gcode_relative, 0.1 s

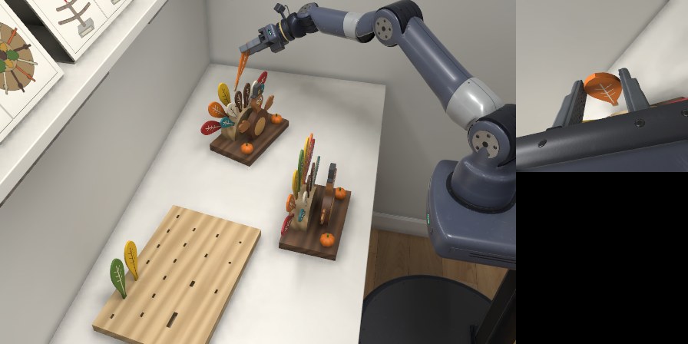R 743 -414 248, 85 12 -51, -24 -79 -57, 43. Base. Camera 386 1022 1096, 16 -72 -68, -98 -22 0

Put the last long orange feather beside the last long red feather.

G91 G1 X-7.2 Y-6.2 Z-11.2 A1.6 B-0.3 C-0.2 S31.7
